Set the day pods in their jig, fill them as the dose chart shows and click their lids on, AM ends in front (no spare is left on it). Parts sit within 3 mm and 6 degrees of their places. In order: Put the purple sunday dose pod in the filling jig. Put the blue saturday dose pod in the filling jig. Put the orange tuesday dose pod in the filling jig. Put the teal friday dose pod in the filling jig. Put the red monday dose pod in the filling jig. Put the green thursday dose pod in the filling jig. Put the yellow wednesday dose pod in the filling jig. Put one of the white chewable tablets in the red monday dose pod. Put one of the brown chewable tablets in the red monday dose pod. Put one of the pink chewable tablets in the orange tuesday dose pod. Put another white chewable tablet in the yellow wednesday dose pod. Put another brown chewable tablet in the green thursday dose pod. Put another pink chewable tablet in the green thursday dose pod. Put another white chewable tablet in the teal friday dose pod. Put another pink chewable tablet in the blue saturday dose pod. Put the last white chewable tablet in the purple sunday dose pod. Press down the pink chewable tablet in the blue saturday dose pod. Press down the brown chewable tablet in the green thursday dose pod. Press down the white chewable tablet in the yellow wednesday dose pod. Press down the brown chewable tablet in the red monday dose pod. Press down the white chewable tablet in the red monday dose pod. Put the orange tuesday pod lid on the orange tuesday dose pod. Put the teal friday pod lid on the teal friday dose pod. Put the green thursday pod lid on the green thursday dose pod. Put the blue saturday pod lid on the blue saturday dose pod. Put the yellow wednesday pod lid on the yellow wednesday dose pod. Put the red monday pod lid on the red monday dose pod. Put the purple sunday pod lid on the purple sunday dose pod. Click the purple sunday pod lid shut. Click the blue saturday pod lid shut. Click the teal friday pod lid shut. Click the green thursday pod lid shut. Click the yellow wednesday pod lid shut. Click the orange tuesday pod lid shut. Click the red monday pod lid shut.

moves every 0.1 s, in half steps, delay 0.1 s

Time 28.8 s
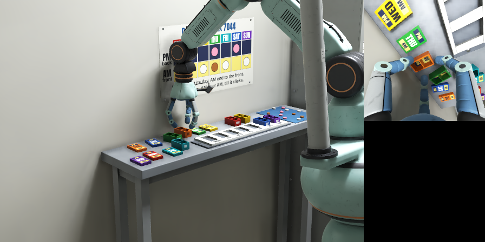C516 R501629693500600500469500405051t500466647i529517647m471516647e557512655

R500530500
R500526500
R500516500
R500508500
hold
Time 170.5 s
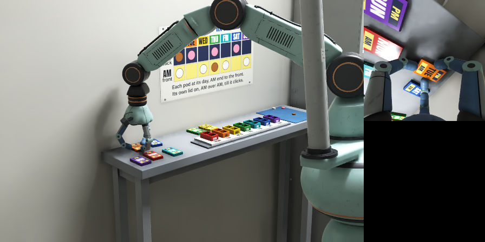C516 R464639658500600500439500579038t500477633i525515633m475515633e535530639

hold
R500498500
R500486500
R500470500
R502448500
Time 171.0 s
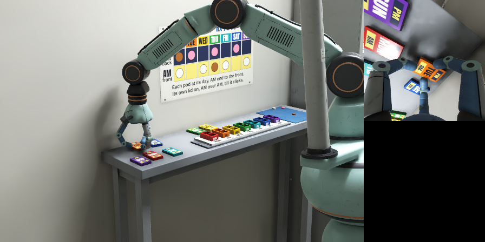C516 R464636658500600500439500579038t500475632i525513633m476513633e535528639

R506432500
R518444505
R535468512
R561486522
R582494530500498498500
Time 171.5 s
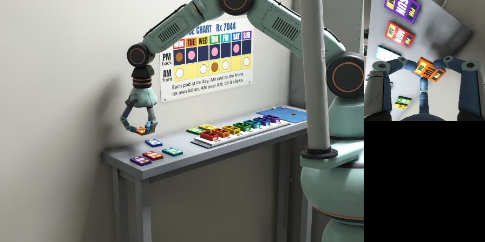C516 R471625660499600500439499579038t500475632i525513633m476513633e543517639

R594498532
R600500535
R602500535
R602500535
R602500535500498498500
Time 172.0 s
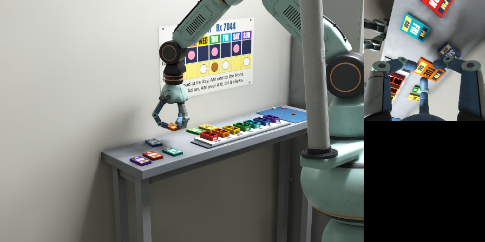C516 R498625669499600500438499579038t500475632i525513633m476513633e558504643

R600500535
R600500535
R600500533500498498500
R590500530
R576502527
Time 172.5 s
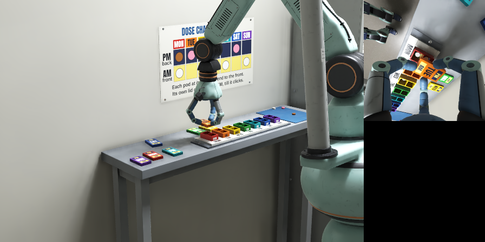C516 R525625678499600500437500578038t500475632i525513633m476513633e571496646

R553506520
R533510512
R516506505
R504502500
hold
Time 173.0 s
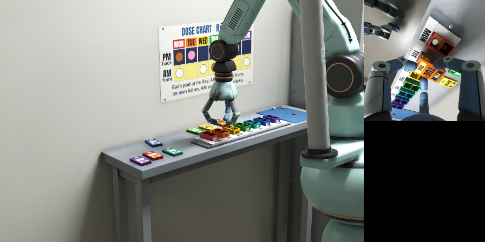C516 R534626681500600500437500578038t500475632i525513633m476513633e574495647

hold
hold
R500506500500498500500
R500512500
R500516500
R500518500
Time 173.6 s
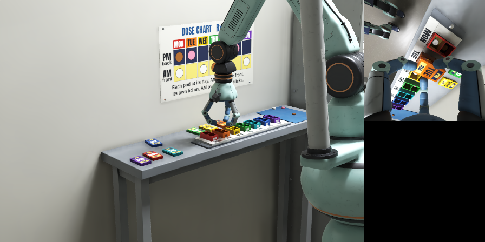C516 R533628681500600500436500577038t500475632i525513633m476513633e573496648

R500520500
R498518502
R500512500
R500508500
R500504500
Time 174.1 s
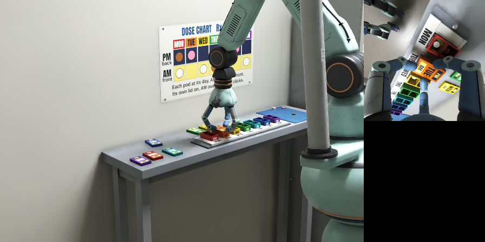C516 R533632681500600500436500577038t500475632i525513633m476513633e571498650

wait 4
Ri496499498m504499498
Rt500498500i498500499m502500499
Rt500495501i500502500m499502500
Rt500494501i501502500m498503500
hold
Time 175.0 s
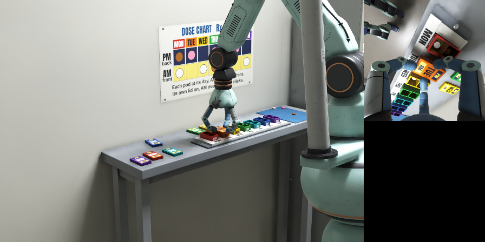C516 R533632681500600500436500577040t500473632i525514633m475513633e571498650

hold
hold
hold
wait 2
R496488498500496500500t500499500i502501500m499501500
R490476493500492500500
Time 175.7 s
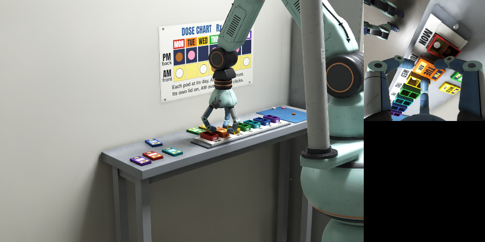C516 R533631681500600500435500576045t500469633i526515633m474516633e571497650

R477478482500484500500
R460486469500472500500t500499500m499500500
R439494458500458500500
R423498447498448500500
R416502440498442500500
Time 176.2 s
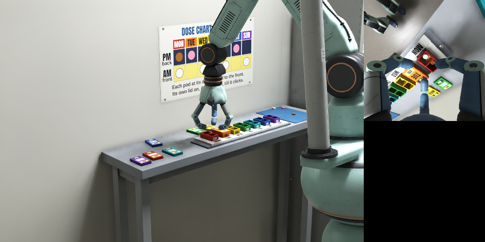C516 R520628672500600500415500553048t500468633i528516633m472516633e567498645

R414502438500440500500
R412500438500440500500
R414500438500442500500
R420500443500446502500
R429502451498452502500
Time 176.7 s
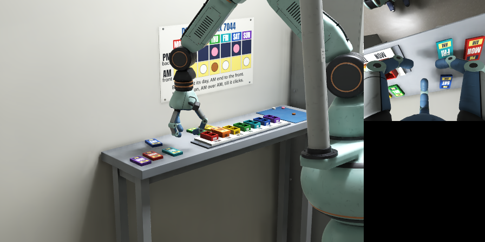C516 R497628656501600501400501501048t500468633i528516633m472516633e555504638

R446510462498462502500
R464518476500474500500
R483520489500488500500
R494518496
R500510498500500502500
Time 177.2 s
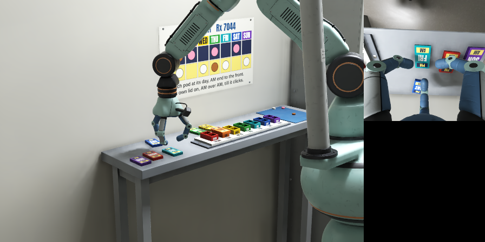C516 R488632650501600500402501480048t500468633i528516633m472516633e548509636

R500504500
hold
hold
hold
R506504502500504500500
R510512507500508500500
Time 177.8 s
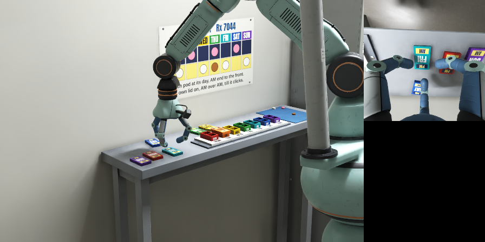C516 R489633650500600500402500481048t500468633i528516633m472516633e548509636

R508522507
R502530502
R500528500
R500518500
hold
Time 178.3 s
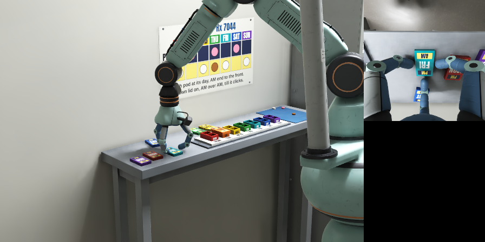C516 R489639651500600500401500484048t500468633i528516633m472516633e546512637

R502504500
Rt500505500i496498500m504498500
R500500500
Rt500504500i495497500m505497500
Rt500506500i495497500m505497500
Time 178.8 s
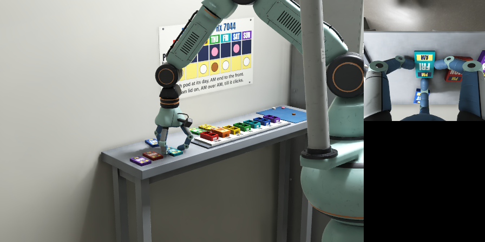C516 R490639651500600500401500484041t500471633i525515633m476514633e546512637

Rt500502499i499499499m501499499
Rt500504498i496497498m503498498
R500500500t500505497i496496496
R500488500t500504498i495496497m503498498
R500470500i496496497
R500448500
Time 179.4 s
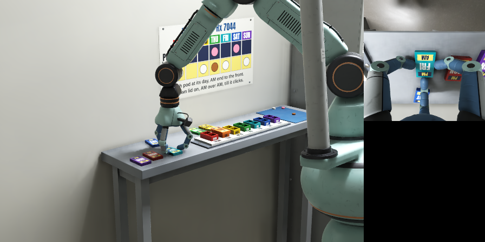C516 R490637651500600500401500484040t500472633i525515633m477513632e547511637

R502434502
R513444511
R527466522
R542484539
R557494552
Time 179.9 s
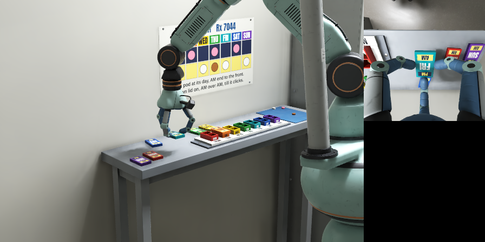C516 R494625654500600500401500484040t500472633i525515633m477513632e556503637

R570500561m502500500
R576500565
R578498567
R578500567
R580500569
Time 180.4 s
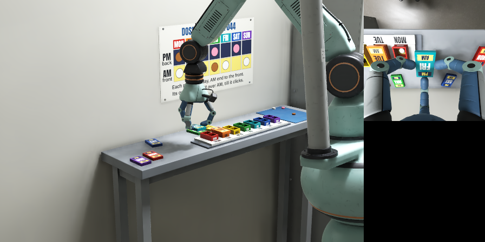C516 R513624671500600500401500484040t500472633i525515633m477514633e567498644

R578500567
R578500567
R580500569
R578500569
R578500567
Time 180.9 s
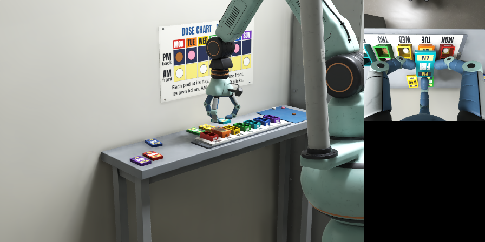C516 R535624689499600499401499484040t500472633i525515633m477514633e576496651

R580500567
R578500565
R568502559t500504498i496495498
R557502550
R540506535
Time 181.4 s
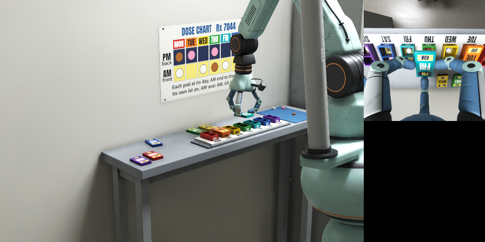C516 R555625706499600499401499484040t500472633i525515633m477514633e584496658

R525510520
R511508509
hold
hold
hold
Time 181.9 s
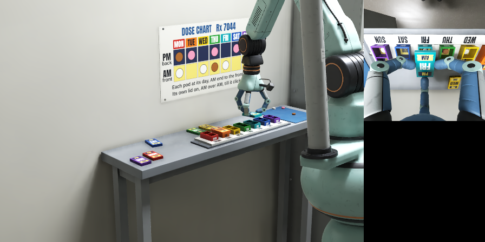C516 R560626710500600500401500484040t500472633i525515633m477514633e585497660

hold
R500506498504500502500
R500512498508500507500
R500516498508500507500
R502518496506500504500
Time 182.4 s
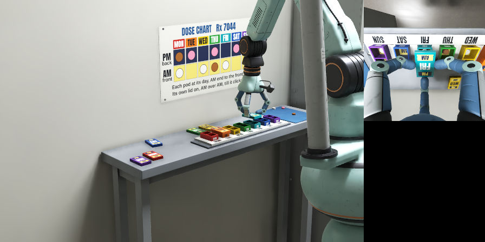C516 R560628710497600503401498484040t500472633i525515633m478514633e585497660

R500518498504500502500
R500516500
R500514500
R500508500
hold
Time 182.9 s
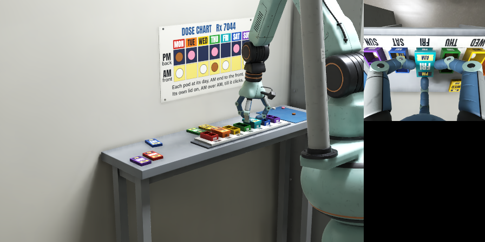C516 R560632709496600505401497484040t500472633i525515633m478514633e584499662

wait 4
Rt500502499i498497499m501500500
Rt500499500i499500500m501500500
Rt500498500i502501500m498501500
Rt500497500m497501500
Ri501501500m496502500
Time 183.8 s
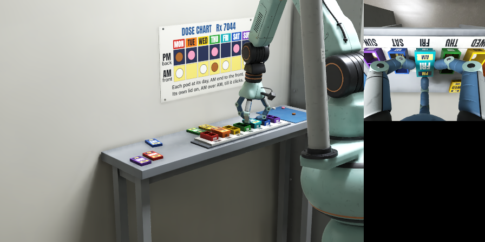C516 R560632710496600505401497484041t500471633i526516633m477514633e584499662

Rm497501500
Ri500499500
hold
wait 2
R494488500500496500500t500499500i501501500m499501500
R486476497500490498500
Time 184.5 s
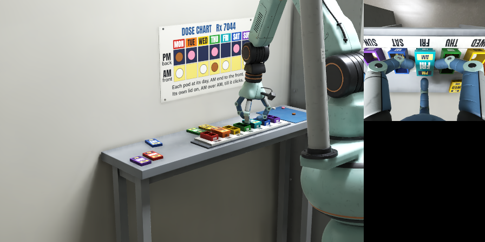C516 R560632709496600505401497483045t500469633i527515633m474515633e585498661

R466478492500478498500
R443488488500462496500m499500500
R419498485498446494500
R399500483498432494500
R389500481498426496500
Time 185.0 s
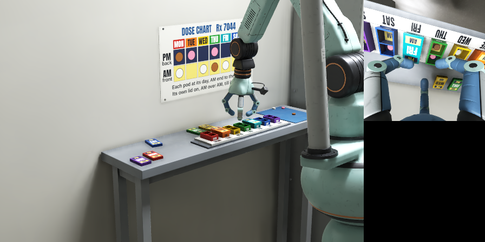C516 R545628707498600504413500451048t500469633i528516633m472516633e577500659

R389500479498426496500
R395500479498430496500
R405502480496436498500
R427510485496450500500
R449516491498466500500
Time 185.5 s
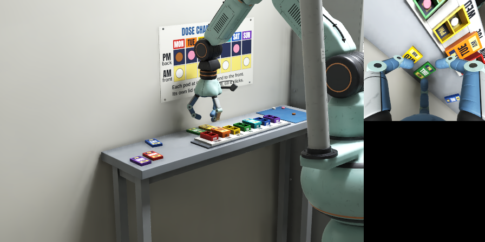C516 R518629702500600500460501408048t500469633i528516633m472516633e564508659

R474520494500482500500
R492520497
R500512502
hold
R500500500
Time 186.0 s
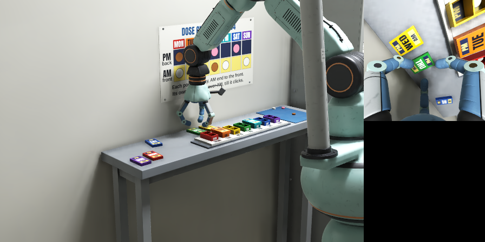C516 R513633701500600500471500404048t500469633i528516633m472516633e561511660

hold
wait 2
R502506500
R502514500
R502522500
R500528500500498502500
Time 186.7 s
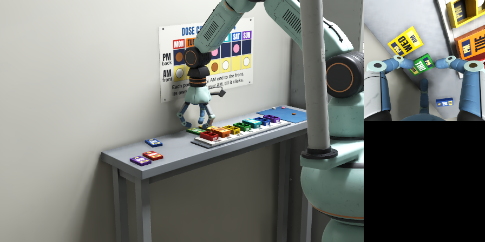C516 R513635701500600500471500404048t500469633i528516633m472516633e560513660

R500526500
R500516500500500500500t500504500i496498500m504498500
R500508500
Rm505497500
Rt500503500i495497500m505497500
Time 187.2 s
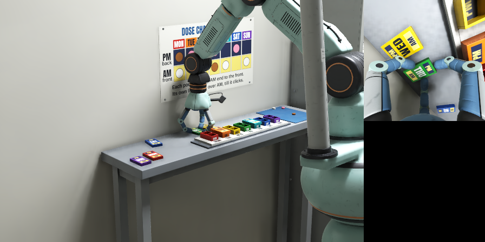C516 R513639701500600500471500404041t500471633i525515633m475515633e559515662

Rt500502499i495497499m500500499
Rt500502499i495497499
Rt500503498i498499498m503498498
Rt500504498i498498498m506496498
R500498500t500503499i499499499
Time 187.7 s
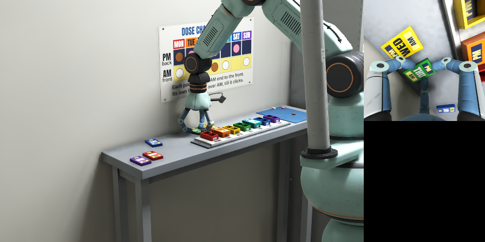C516 R513639701500600500471500404039t500472633i521512632m475515633e559515662

R500486500m505496499
R500468500m504496498
R500446500500502500500i499500500m503495498
R502432500500504500500
R506446500500516500500
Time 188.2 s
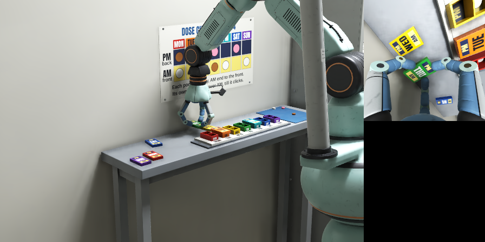C516 R513629701500600500470500405038t500472633i521512632m476515633e563509658

R512470501498530500500
R520488501498548500500t500504498m504495497
R526496500500566500500
R530500500500576500500i498500499m504494497
R532500502498580500500
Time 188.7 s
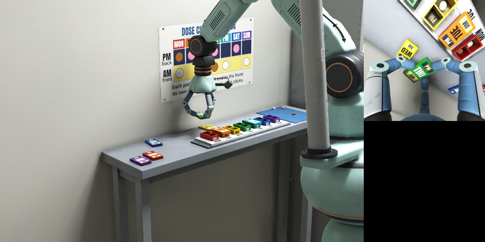C516 R519625701500600500428500431038t500472633i521512632m476515633e567505657

R534500502498582500500
R534500500500582500500i499500500
R532500500500582500500
R532500502500582500500
R534500502500582500500
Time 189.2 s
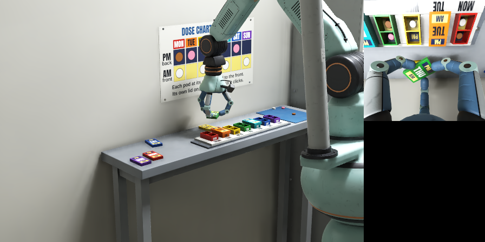C516 R528625701500600500400500502038t500472633i520512632m475515633e571502657

R534500502500582500500
R532500500500580500500
R532500500500582500500
R532498502500582500500
R534500502498582500500
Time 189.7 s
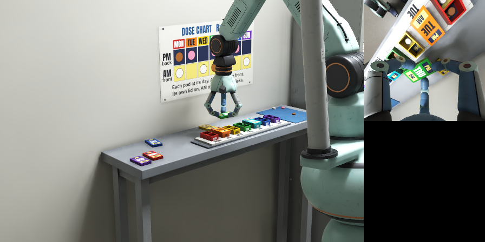C516 R537625701500600501430500571038t500472633i520512632m475515633e576499656

R532500500498582500500
R532500500500582500500
R534500500500584500500
R532500500500580500500
R530500502500572500500
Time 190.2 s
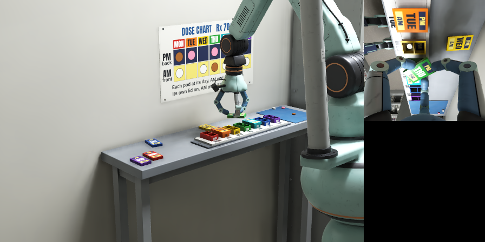C516 R546625701500600500499500600038t500472633i520513632m475515633e580497656

R524502502500562500500
R516506501500544500500
R510510501500526500500
R506508500500512500500
hold
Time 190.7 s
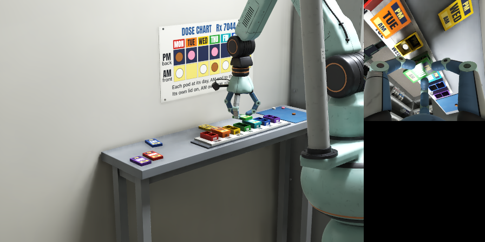C516 R550626702500600500535500594038t500472633i520513632m475515633e581496657

hold
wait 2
R498506500504504502500
R498512500506506502500
R498514500506506502500
R498516500504504502500
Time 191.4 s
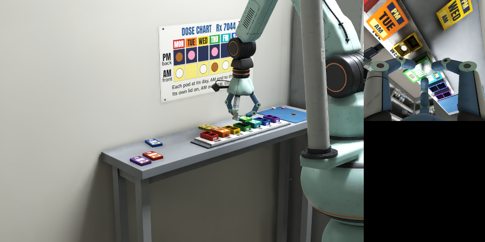C516 R550628702499600503538498593038t500472633i520513632m475515633e580497657

R500518500502502502500
R500518500
R500514500
R500508500
hold
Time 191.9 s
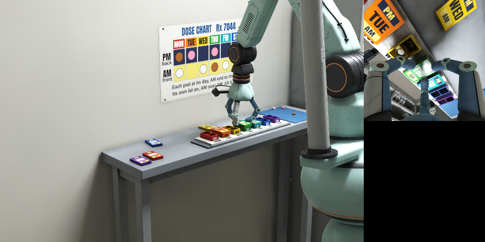C516 R549632702498600504539497592038t500472633i520513632m475515633e579499659

hold
R500500500
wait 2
Rt500502499i501500500m503497498
Rt500501500i499500500m501500500
Rt500498500i502501500m498501500
Rt500496500i503502500m496502500
